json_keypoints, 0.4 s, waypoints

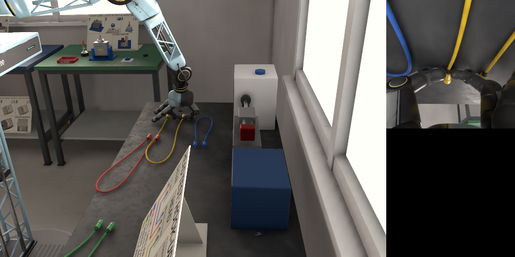R 685 440 4, -5 30 -95, -100 -4 4, 7, tips 0 -21 156, 30 129 153, 0 9 159, -30 125 156. Camera 910 -1201 749, -10 90 -43, 100 9 -4
{"arm": {"points": [690.7, 403.2, 118.0, 698.7, 440.2, 3.4, 671.8, 439.2, 4.4], "thumb": [0.0, -21.0, 156.1], "index": [30.3, 128.7, 153.1], "middle": [0.0, 9.2, 158.7], "ring": [-30.3, 125.4, 156.4]}}

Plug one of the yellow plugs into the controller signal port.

{"arm": {"points": [690.3, 403.5, 122.2, 694.3, 440.6, 7.7, 674.3, 439.9, 8.5], "thumb": [0.0, -2.0, 146.0], "index": [30.3, 130.7, 151.0], "middle": [0.0, -19.3, 138.1], "ring": [-30.3, 125.6, 156.4]}}
